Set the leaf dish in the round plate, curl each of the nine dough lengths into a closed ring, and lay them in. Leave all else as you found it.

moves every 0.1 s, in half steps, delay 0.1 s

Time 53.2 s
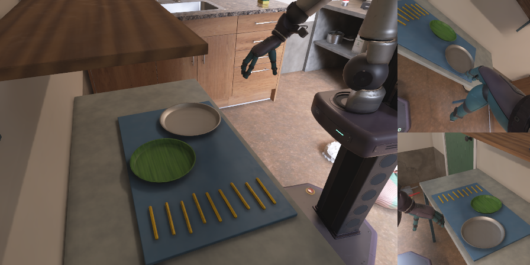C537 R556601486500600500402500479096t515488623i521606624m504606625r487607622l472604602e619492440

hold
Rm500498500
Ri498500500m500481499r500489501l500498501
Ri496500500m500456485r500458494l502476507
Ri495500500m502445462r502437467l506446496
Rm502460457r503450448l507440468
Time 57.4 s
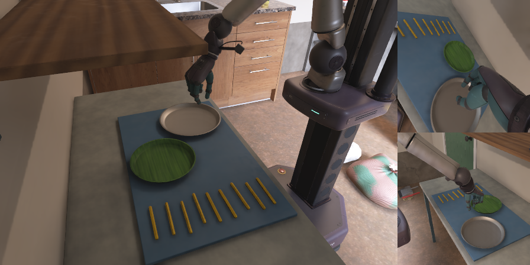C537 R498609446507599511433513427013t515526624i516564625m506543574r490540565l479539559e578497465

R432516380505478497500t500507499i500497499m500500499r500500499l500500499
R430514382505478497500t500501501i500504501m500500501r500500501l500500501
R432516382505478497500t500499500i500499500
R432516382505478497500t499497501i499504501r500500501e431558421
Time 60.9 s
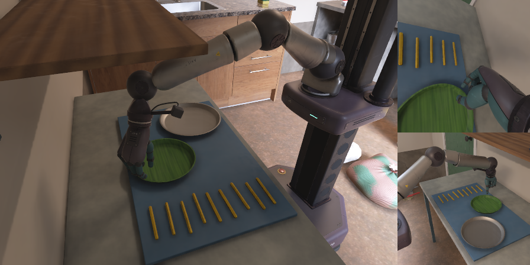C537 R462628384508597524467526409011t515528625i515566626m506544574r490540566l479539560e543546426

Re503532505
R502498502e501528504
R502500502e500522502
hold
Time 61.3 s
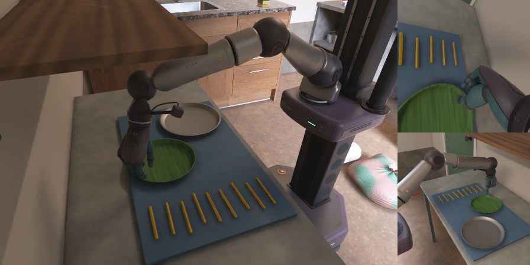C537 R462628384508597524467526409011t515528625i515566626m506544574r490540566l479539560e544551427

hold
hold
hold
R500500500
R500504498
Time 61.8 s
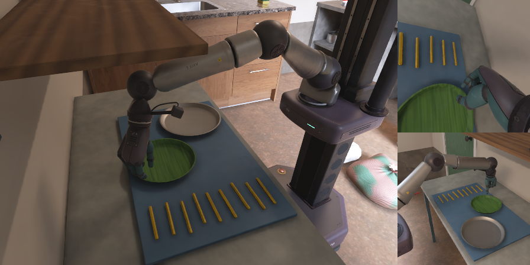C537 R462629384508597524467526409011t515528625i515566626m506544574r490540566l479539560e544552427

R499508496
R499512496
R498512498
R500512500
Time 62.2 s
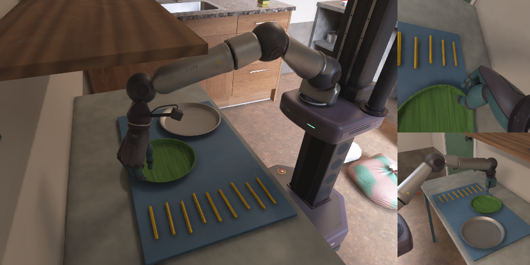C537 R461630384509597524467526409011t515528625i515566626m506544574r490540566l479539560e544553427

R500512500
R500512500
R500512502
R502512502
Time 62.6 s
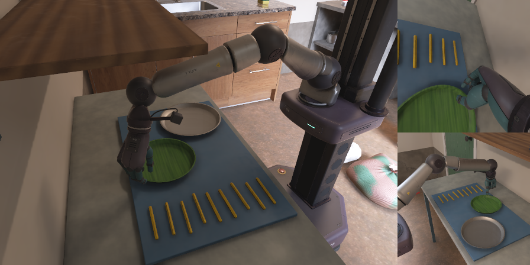C537 R461633383509597524467526409011t515528625i515566626m506544574r490540566l479539560e543555426

R502514502
R502514502
R502514502
R502512502
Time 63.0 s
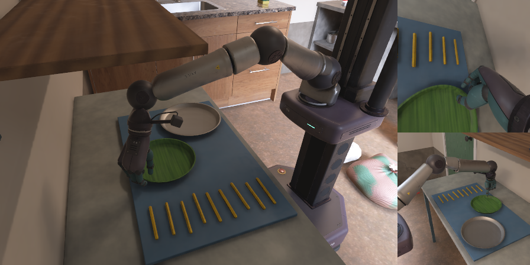C537 R461635383508597524467526409011t515528625i515566626m506544574r490540566l479539560e543555426

R502510502
R502508502
R502506502
R502506502
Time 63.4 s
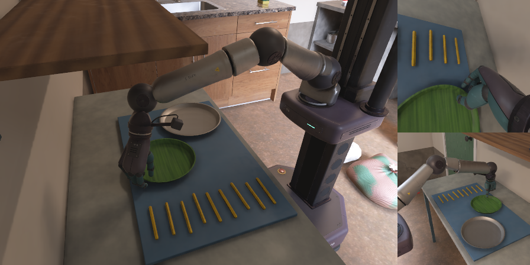C537 R461637383509597524467526409011t515528625i515566626m506544574r490540566l479539560e543556426

R502506502
R500508502
R500508502
R502510502
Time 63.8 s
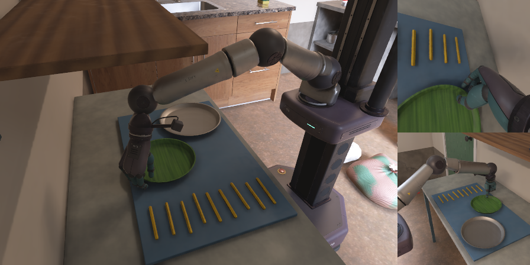C537 R461638383508597524467525409011t515528625i515565626m506544574r490540566l479539560e543556426

R502498502i500501500
hold
Ri500502500
Ri500502500
Ri499502500
hold
R502496502t500507500i500497501
R501494504
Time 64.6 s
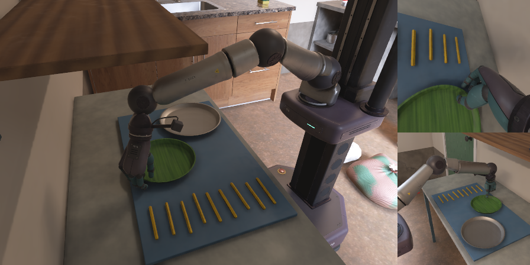C537 R461638383508597524467526409011t515528625i515565625m506544574r490540566l479539560e543556426

R501494504500500498500t500506500i501495500
Rt500506499i501493499
Rt500506500i501493500
Rt500505500i500495500
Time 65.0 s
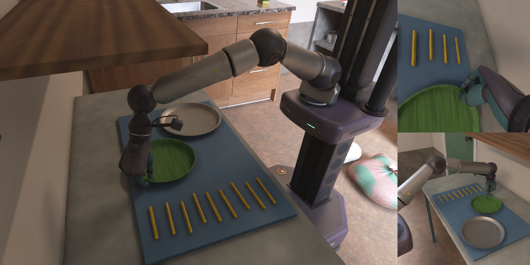C537 R461637383509597524467526409000t515537624i516559625m506544574r490540566l479539560e542557426

Rt500504500i500495500
Rt500503499i500497499
R502486500504500499500t500507497i501493497m500500499r500500499l500500499
R500466500511500498500t501511496i502489496m500500497r500500497l501500497
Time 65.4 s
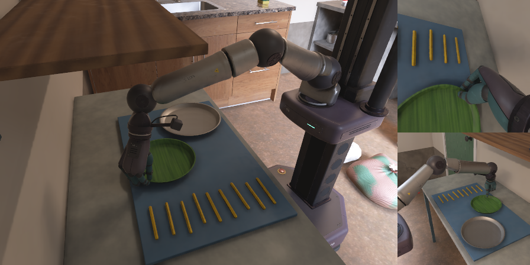C537 R461637383509597524467526409000t515539625i516556626m506544574r490540566l479539560e542557426

R503440507519500495500t501512496i502488496
R508420522526500490500m500500497r500500497l501501497e496522487
R518420548531500487500m500500497r500500497l501500498e502510490
R527438578531500487500t501512496i502490496m500500497l500500498e514490488
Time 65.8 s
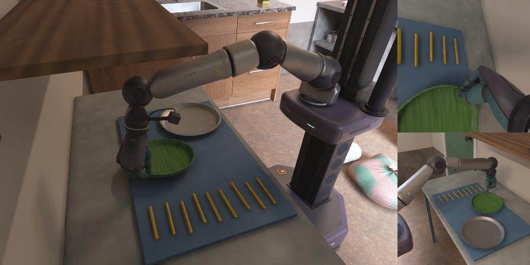C537 R461629385512594533468535412000t515540624i516554625m506544571r490540563l479540557e542558425

R533462601524500490500m500500497r500500497l500500498
R538482617515500495500
R539492621m500500497r500501497l500501498
R541498623
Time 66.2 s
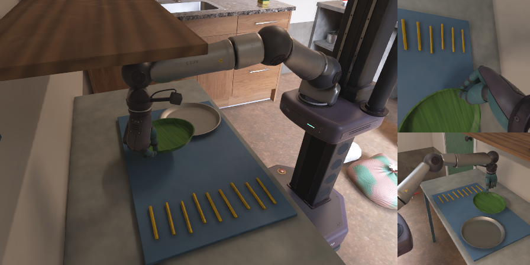C537 R467621402517587546470549418000t515540624i517553625m506544567r490540559l479540554e549549424

R540500625m500500497l500501498
R541502623m500501498r500501498
R541502623
R541502623
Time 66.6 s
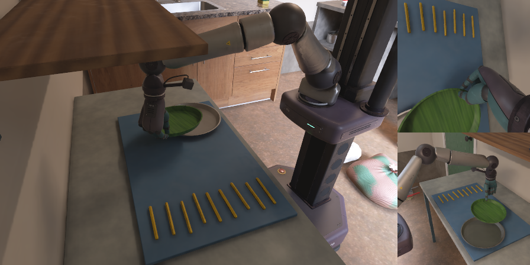C537 R473621420517587547470550418000t515540624i517553625m506544564r490541557l478541552e554540427

R537502612t502513495m500500499r499502499l500501499
R532504595e512468535
R524506569
R514508545
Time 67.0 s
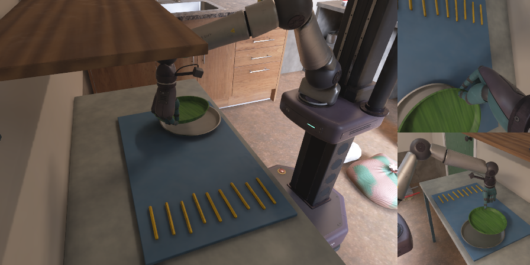C537 R479622440517587547470550418000t515541624i517554625m506545563r490543556l478542551e557532434

R510506524t502512496
hold
R503500505
hold
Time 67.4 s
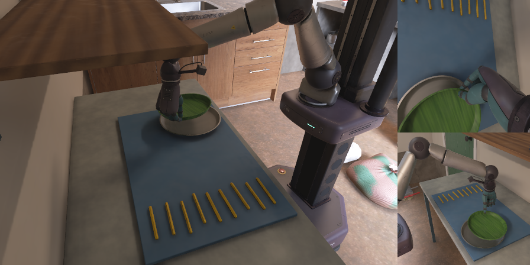C537 R481623444517587547471550418000t515540624i517554625m506545563r490543556l478542551e558531435

hold
R515506495
R530514489
R535526488493500503500t503513496i501491497
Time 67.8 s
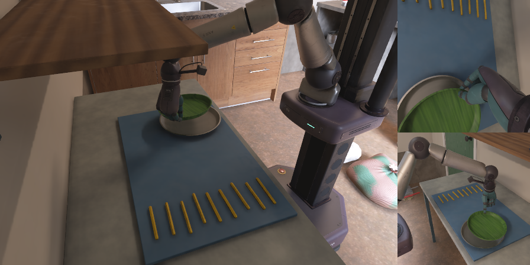C537 R481624444517587547471550419000t515540624i517554625m506545563r490543556l478542551e558531435

R528538493485500505500
R516546499472500511500
R509548506463500514500
R505540507463500514500
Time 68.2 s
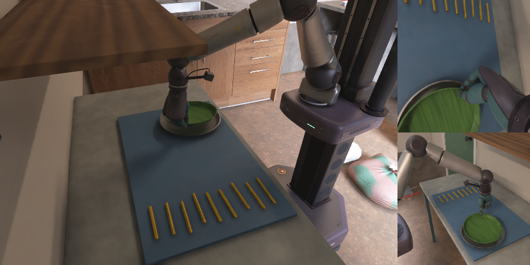C537 R486629442515590541469543415000t515541625i516554626m506545563r490543556l478542551e560529436

R503532507467500512500
R501520504478500508500
hold
hold
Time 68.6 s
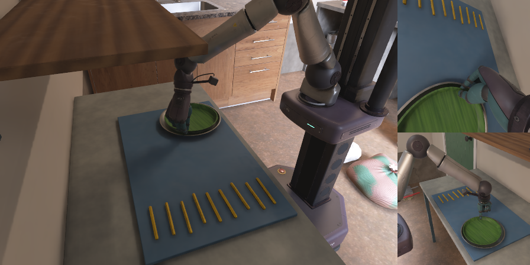C537 R486635443508597523467524409000t515541624i516555626m506545563r490543556l478542551e557527444

hold
hold
hold
hold
R502498502t502508497i501491497
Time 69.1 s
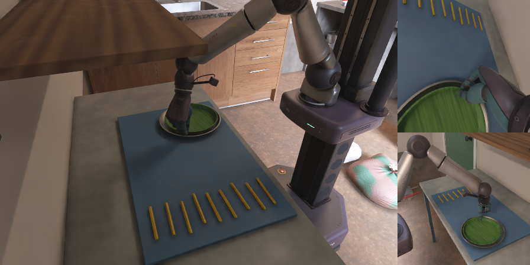C537 R486636442508597522467523408000t515541624i516555626m506545563r490543556l478542551e557527444

Rt501503499i501497499
R502490502t500499500i500501500
R500478500t500497500i500503500
R500462498t500495500i499505500
R500452498t500494500i499504499m500499505r500498504l500498503
R502460500m500499504l500499503
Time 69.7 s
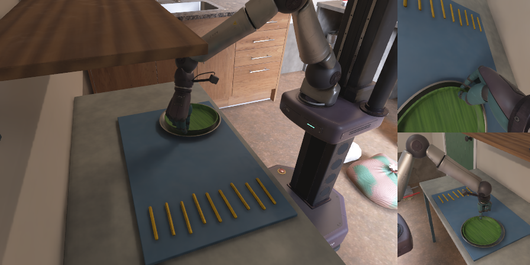C537 R486634442508597521467523408000t515538624i516559626m506545563r490543556l478542551e558526445

Rt500498500i500499500m500499508r500498507l501498506
Rr500500504l501499504
Rm500501504r500500502l500500503
Rm500500502r500500502l500500502
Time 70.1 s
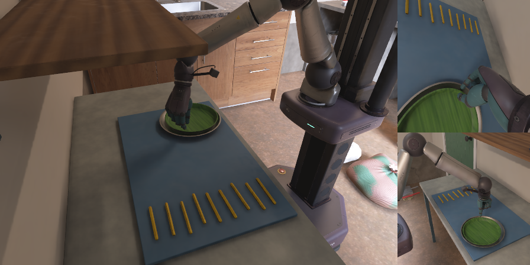C537 R486629442508597521467523408002t515534624i516560626m506543571r490541562l478540556e560525445

Rm500500502
R512498488498496500500t500489500i499511500m500500502r500500502
R533498463496488499500t500481500i499519500r500500502l501500501
R556498435492478501500e532478502
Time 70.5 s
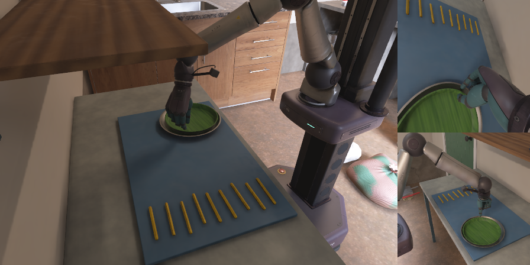C537 R487629441508597521468522408011t515529625i515565626m506544574r490541564l478540558e561525445

R579498413490472500500e542474502
R589498398488466500500l500499501e545474500
R594498393488464500500e545476496
R597498391488464500500e541480495
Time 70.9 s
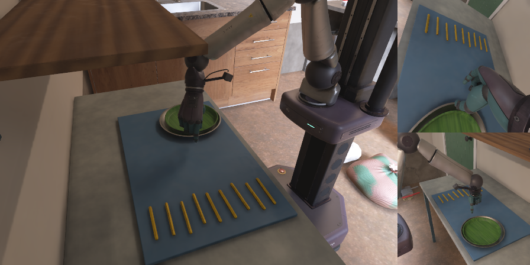C537 R501629424504599516486516402031t515515624i515578626m506544574r490541566l478539560e569520445

R597498391488464500500
R597500391488464500500
R597500391488464500500
R597502391486464499500
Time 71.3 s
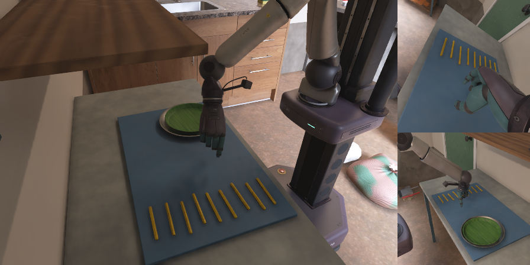C537 R514629408501599511504511401031t515515624i515578626m506544574r490541566l478539560e574518444

R594502393486464499500
R594506393486464499500
R594510393488466500500
R586520404490472500500
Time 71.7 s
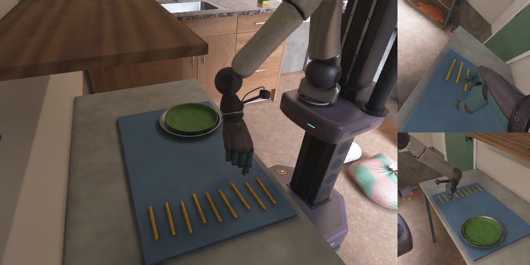C537 R530629389500600503525503403031t515515624i515578626m506544574r490541566l478539560e578517441

R569528423
R545530451
R525526474
R510518492
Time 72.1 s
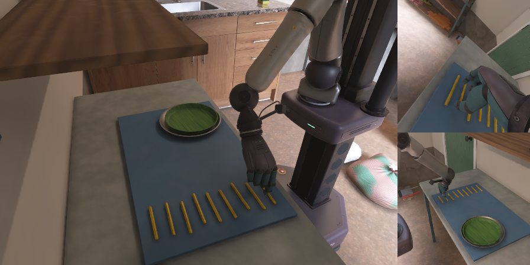C537 R541634377500600500534500406031t515515624i515578626m506544574r490541566l478539560e578519437

R502510498
hold
hold
hold
R500506502t500489500i500511500
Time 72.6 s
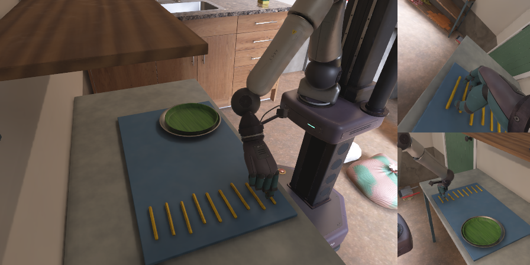C537 R542636376500600500534500406031t515515624i515578626m506544574r490541566l478539560e577520435

R498512502t500486500i500515500
R498516502
R501514504
R511508506
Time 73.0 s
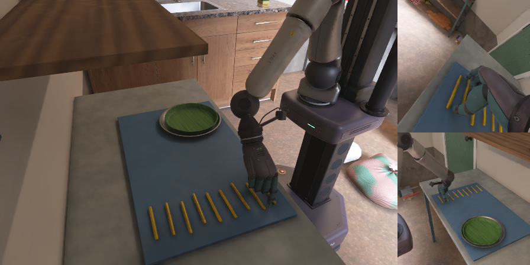C537 R541638376500600500534500406051t515502625i515592626m506544574r490541566l478539560e576520434

R521504510
R528500511
R530498514
R528498511t500501500l501500499
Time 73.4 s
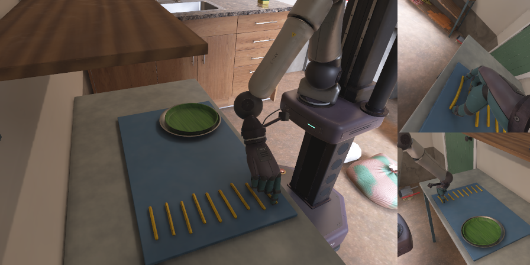C537 R544639377500600500534500406052t515501624i515593626m506544574r490541566l478539560e577520435

R525498511m500500499r500500499
hold
Rt501501500l500501499
Rm500500499
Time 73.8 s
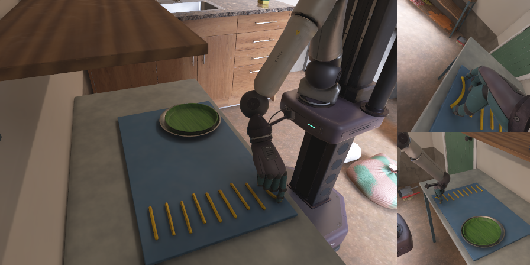C537 R548639378500600500534500406052t514502624i515593626m506544573r490541565l479539559e579519436

R502498502
hold
Rt500501500
Rt500505500i500496500m500500499r500500499l500500499
R503498505t501508501i501492501m500500497r500500497l500500498
Rt501508500i501492500m500500497
R505498505t500507500i500493500m500500497r500500497l501501498
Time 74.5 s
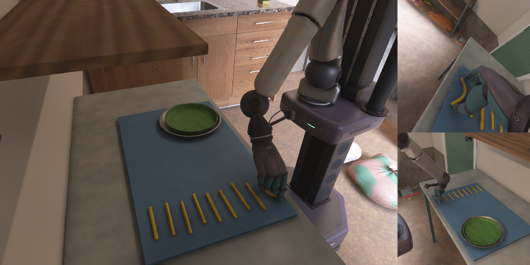C537 R548639378500600500534500406043t515508625i515588626m506544570r490541563l478540557e579518436

R508498503t500506500i500495500m500500497r500500497l501501498
R509498504t500507499i500493499m500500497l501501498
R509498506t500507499i500493499m500500497r500501497l500500498
R509498506t500508499i500492499m500500497l500500498
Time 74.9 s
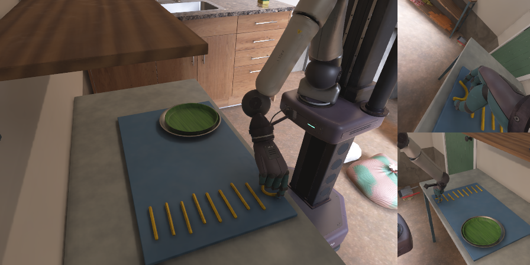C537 R549639379500600500534500406030t516516624i515579626m506544567r490541560l479541554e580518437

Rt500506500m500501498r500501498l500500498
Rr500501499
Rm500500502r500500501l500500501
Ri500499500m500499503r500500502l500500502
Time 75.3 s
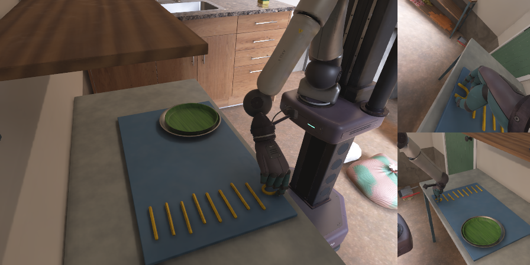C537 R550639379500600500534500406021t516523624i515573625m506545564r490542558l479541552e580518437

Rm500499504r500499503l500499503
Rm500500504r500499503
Rm500500503
Rt500497500i500502500m500500503r500500502l501500502
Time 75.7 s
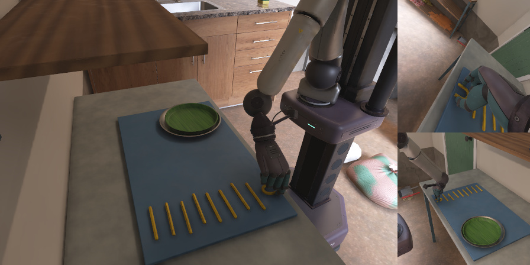C537 R550639379500600500534500406020t516523624i515572625m506544569r490541561l478540555e580518437

Rt500492500i500507500m500500503r500500502
Rt500489500i500509500m500500504r500499503l500500503
Ri500507500r500499503l500500502
R502498502r500500502l500500502
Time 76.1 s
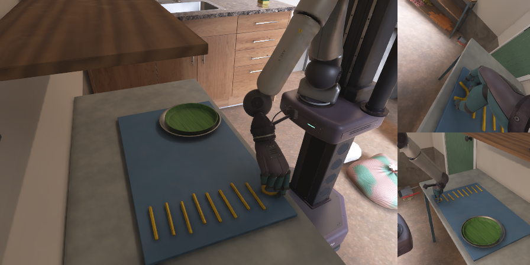C537 R550639379500600500534500406034t515513624i515581625m506544574r490540565l478540558e580518437

hold
Rr500500501
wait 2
R509500506t500513500i500488500
R517500509
R521500510t500511500i500488500
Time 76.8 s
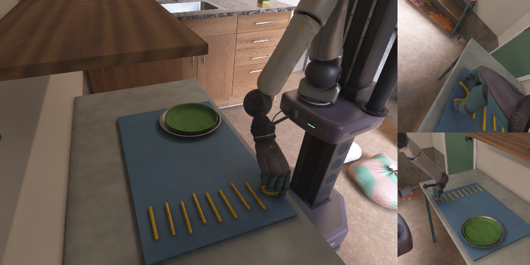C537 R550639379500600500534500406032t516514624i515579625m506544574r490540566l479540559e580518437

R519498509t499509500i500489500
R513498506500500498500t499509500i500491500
Ri500495500
Ri500497500
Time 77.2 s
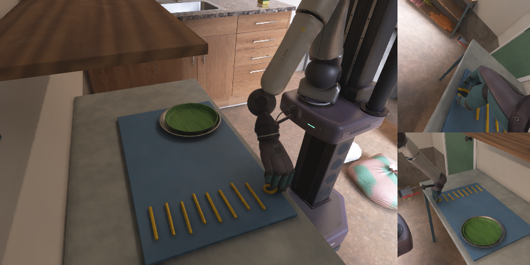C537 R553639380500600500534500406010t515528624i515564625m507544574r490540566l479540559e582517439

Rt500499500
Rt501500500i500498500m500500499r500500499l500500499
Ri500498500
R498498502r500501498
R494498499t500501500i500498500m500500499
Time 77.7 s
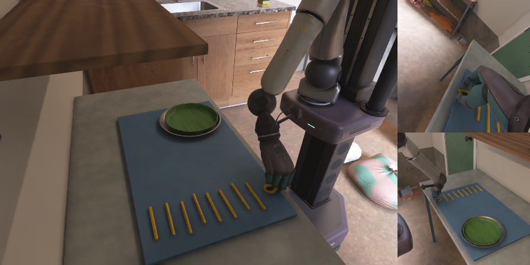C537 R554639380501600500534500406006t515531624i516560626m507544573r490540565l478540559e581517438

R490500498
R490500498t500502500
R490498498i500499500
R492498499
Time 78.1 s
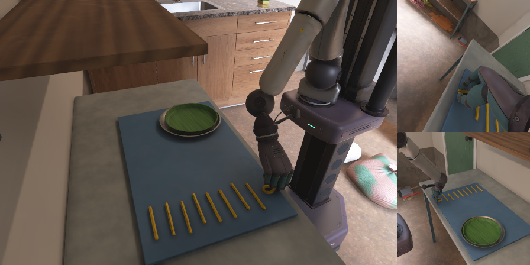C537 R552639380501600500534500406004t515532624i516559626m507544573r490541564l478540558e581517438

R494498501i500499500
Ri500499500
Rt499501500
Ri500499500
Rr500500501
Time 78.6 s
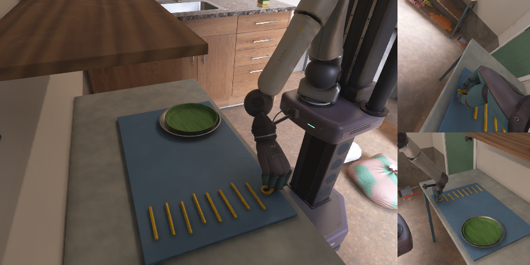C537 R551639380501600500534500406002t515534624i516558626m507544573r490541564l478540558e580517437

Rt500502500i500498500
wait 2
R502492502t500499500i500501500
R502484502500508502500t500488501i499513501m500500501l501500501
R498482500500544502500t500477500i499525500r500499501
R494484497500582502500t500476499i499526499m500500502
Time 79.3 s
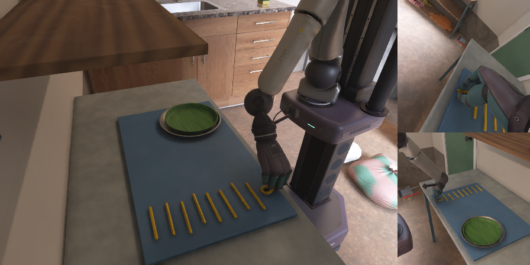C537 R551637380500600500531500405011t515528625i515564627m507544573r490541565l479540559e582516439

R491490496500604500500t500484499
R488494498498608500500
R488496500500602500500
R493500503500590500500
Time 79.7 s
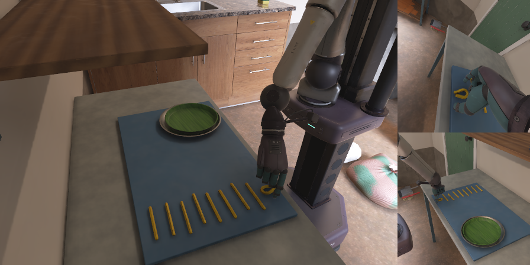C537 R550636378500600500483500401041t515508624i515585625m507544575r490540566l479540559e588513442

R497502504502578500500
R499502504502570500500
R498502502502570500500
R498504502500578500500
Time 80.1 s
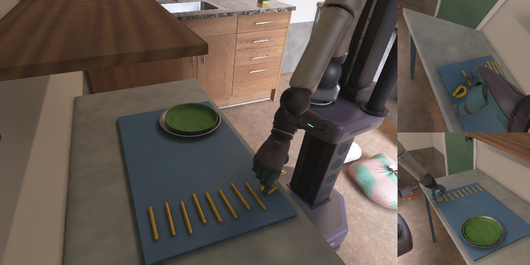C537 R549637379501600500439501421042t515507624i515586625m507544575r490540566l479540559e598513439

R498506500500588502500
R500508500500574502500e592536441
R500508498e554528461
R500506500500518502500e522514480
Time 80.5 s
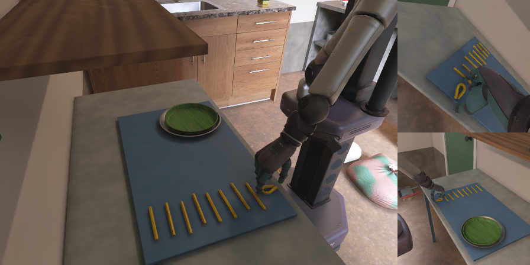C537 R549638379501600500409501459042t515507624i515586625m507544575r490540566l479540559e617519427

hold
hold
R500500502
hold
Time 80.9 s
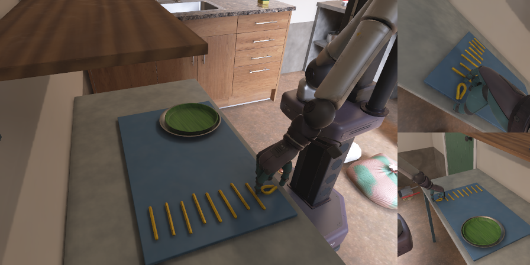C537 R548639378500600500407500463042t515507624i515586625m507544575r490540566l479540559e618519426

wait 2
R500498502498504500500t500504500i500497500
R500498502498508500500t500513500i500488500
R500498502498512500500t500513500i500488500
R500498502500512500500t500511500i500488500
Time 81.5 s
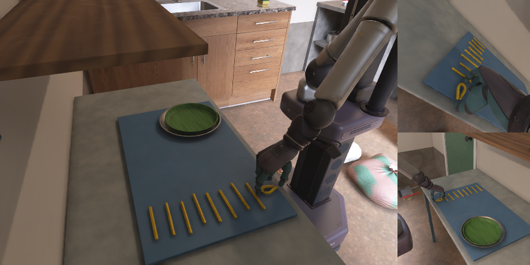C537 R548639378500600500406500465035t515512624i515582625m507544575r490540566l479540559e619520426

Rt500508500i500495500
Rt500502500i500495500
R500500502t500503500
Ri501495499m500500499r500500499
